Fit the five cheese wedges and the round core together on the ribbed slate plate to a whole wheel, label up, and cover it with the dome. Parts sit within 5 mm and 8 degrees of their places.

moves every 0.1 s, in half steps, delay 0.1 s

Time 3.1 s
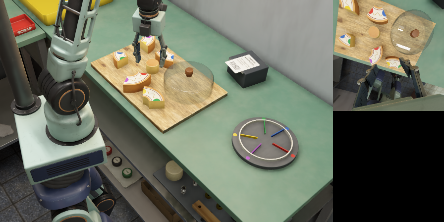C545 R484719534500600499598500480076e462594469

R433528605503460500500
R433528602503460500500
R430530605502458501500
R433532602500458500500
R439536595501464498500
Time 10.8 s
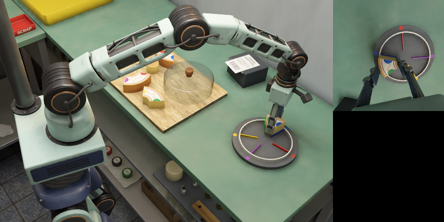C545 R595748482500600500447500415056e516642465

hold
R500502500500500500520
hold
hold
hold
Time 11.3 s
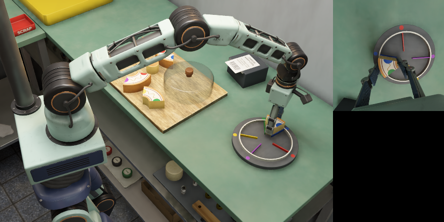C545 R595749482500600500447500415075e516643465

hold
hold
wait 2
R500470500
R499440502500500500488
R491420508
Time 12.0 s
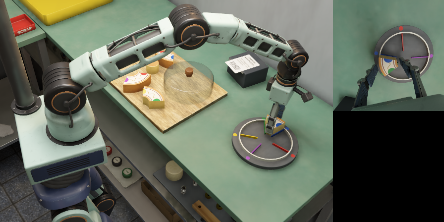C545 R595744482500600500447500415076e516642465

R479416519
R458428543500502500500
R433448567502504501500e452434518
R419472581502504501500
R415490583500504500500
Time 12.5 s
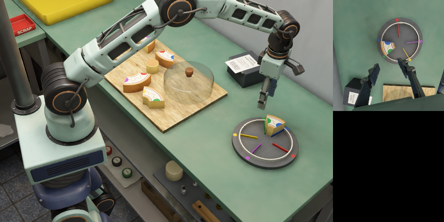C545 R584726493501600501446501416064e506626467

R412500586499504502500
R415500586499504502500
R415502586502504501500
R415500586502504501500
R415500586502504501500
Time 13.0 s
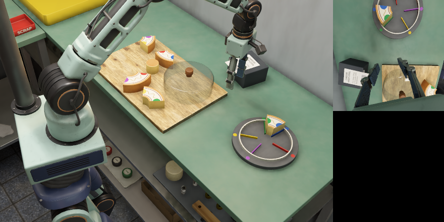C545 R560726516501600500442501418064e493615477

R415500586502504501500
R415500583500504503500
R412500586499504502500
R414500587500504500500
R415500586502504501500
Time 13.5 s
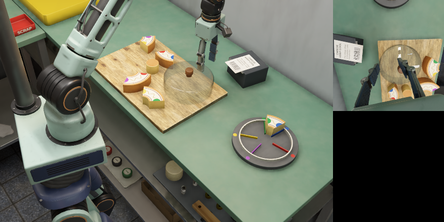C545 R537726540500600500439500421064e481612487

R416500584502504501500
R415500586500504500500
R415502586500504500500
R416510581502504501500
R426532572502504501500
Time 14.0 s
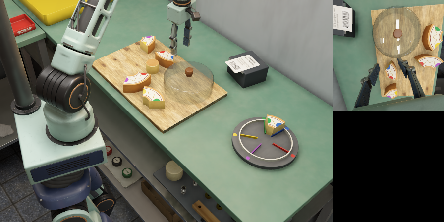C545 R511727565500600500436500423064e469614500

R441552560
R465556536
R485546516
R497526503
R500508500
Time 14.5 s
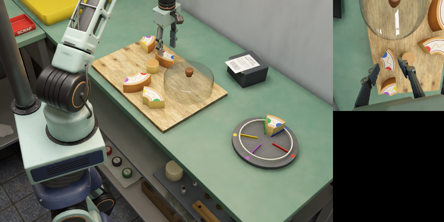C545 R503738573500600500435500424064e466621508

hold
hold
R500498500500502500500
hold
R500500500
hold
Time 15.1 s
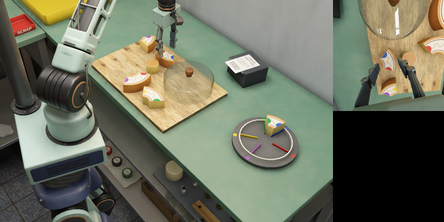C545 R503738573500600500434500425064e466621508

R501502498
R501510498500498500500
R501522498
R500534500
R502538501
R502532501
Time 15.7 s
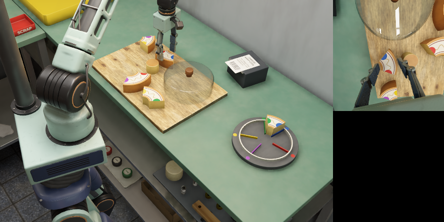C545 R503744573500600500435500424064e467623509

R500524500500500500489
R500514500
hold
hold
hold
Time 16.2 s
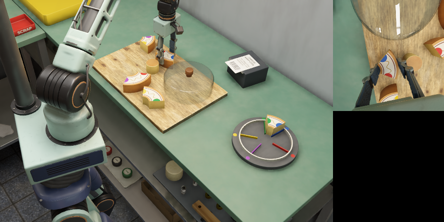C545 R503748573500600500435500424058e468626511

R500500500500500500493
R500500500500500500504
hold
hold
R500470500
R501438498
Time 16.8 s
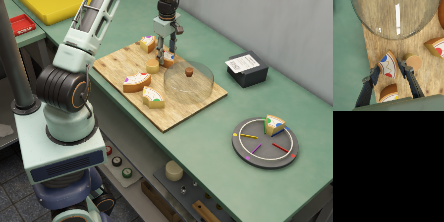C545 R503748573500600500435500424057e468626511

R505410494500496500500
R514404483500490500500
R537414461500476500500
R560432435497462500500
R575462420499452502500e542474442
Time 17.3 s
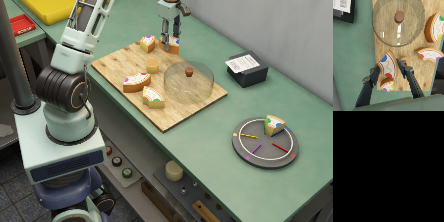C545 R508725567501600501446501416057e467615502

R585484412499446502500e551482441
R584498409499444502500
R585500412498444499500
R585500412498446499500
R584498409498444499500
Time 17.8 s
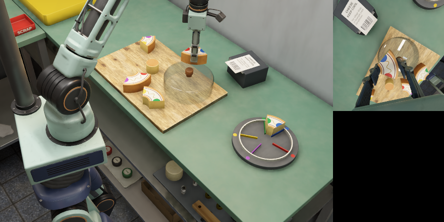C545 R533722541500600500498500400057e481610484

R586500407498444499500
R584500409498444499500
R586500410498444499500
R587498408500442500500
R584498409499444502500
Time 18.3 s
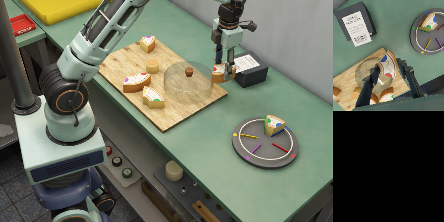C545 R554722519500600500544500410057e490611473

R583500410498444499500
R585500412498444499500
R586498410498444499500
R584500409500444500500
R584500409500442500500
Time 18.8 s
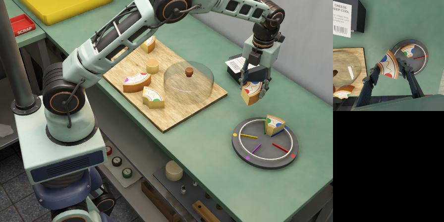C545 R577722495500600500583500445057e503619460

R583504410498444499500
R582512415500446497500
R572536424500452497500
R554556443498464499500
R532558470498478499500
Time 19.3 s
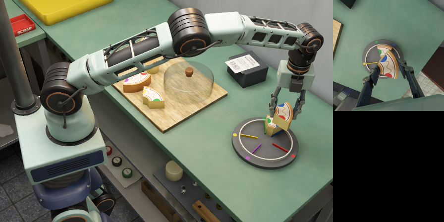C545 R598728472500600500599500489057e515635448

R514548489
R501524498
R499506502
hold
hold
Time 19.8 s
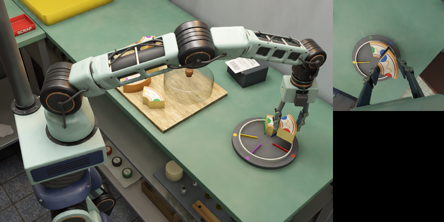C545 R601736469500600500600500496057e519643447

hold
R500504503500498500500
R502510504
R502518504500498500500
R502526501
R500536500
R500538500
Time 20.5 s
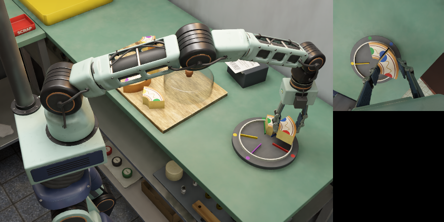C545 R602740470500600500600500497057e520645448

R500530500
R500522500
R500514500
R500510500
hold
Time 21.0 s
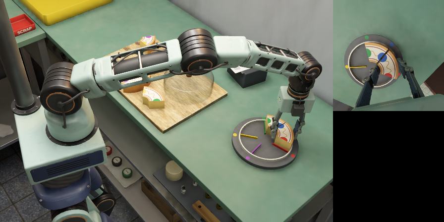C545 R602748470500600500600500497057e521649448

hold
R500502500500500500519
hold
hold
hold
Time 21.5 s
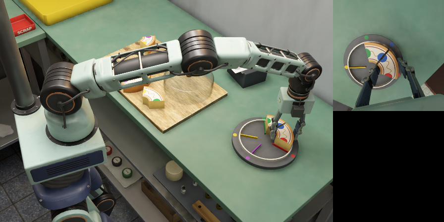C545 R602748470500600500600500497065e521650448

hold
hold
R500470500
R499440502
R490418510
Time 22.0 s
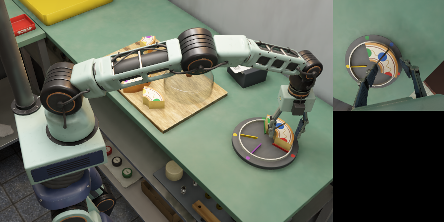C545 R602744470500600500600500497076e521648448

R478414524
R455430549500502500500e469432506
R432450574500506500500
R418474588500508500500
R416492594500508503500
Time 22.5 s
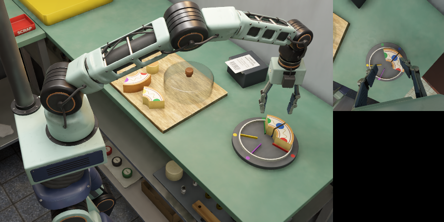C545 R588726485501600500600499494076e511627451

R416502591500506503500
R416502591502506501500
R416498591502508501500
R414500593502508501500
R417500593499508502500
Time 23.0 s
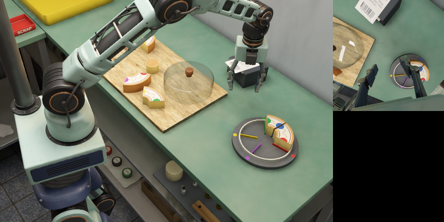C545 R565726510501600500599499487076e501617462

R416500591499508502500
R413500594502508501500
R416500591502506501500
R419500591502506501500
R416500594500508500500
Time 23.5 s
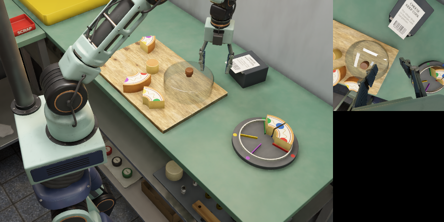C545 R544726532500600500598500481076e494614472

R414500593500508500500
R414500593502506501500
R417500593502506501500
R417500593502508501500
R416500591500508500500
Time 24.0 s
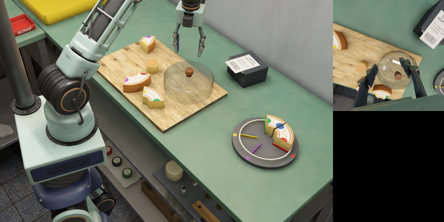C545 R521726557500600500596500474076e485615487

R414500593500508500500
R414500593502506501500
R417500590502506501500
R417502590502508501500
R417508590503508500500
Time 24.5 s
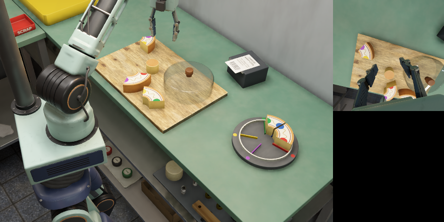C545 R498726582500600499594500467076e476622502

R426530582503506500500
R439550566
R463558542500502500500
R486548517
R499526504
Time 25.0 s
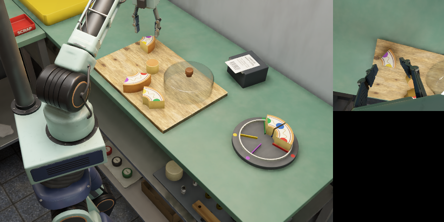C545 R482738599500600499593500463076e467637518

R502508501
hold
hold
hold
R501510498502498501500
R503522500
